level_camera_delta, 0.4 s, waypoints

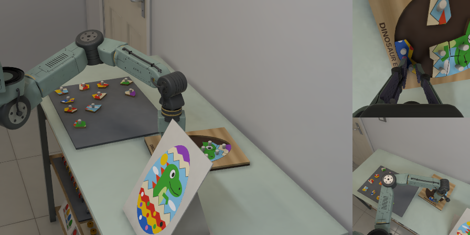R 0 909 1451, 0 100 0, 100 0 7, 20. Base. Camera 1766, 1 47 88, 100 -2 0

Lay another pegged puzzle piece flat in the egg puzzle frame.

R499485500500501500499
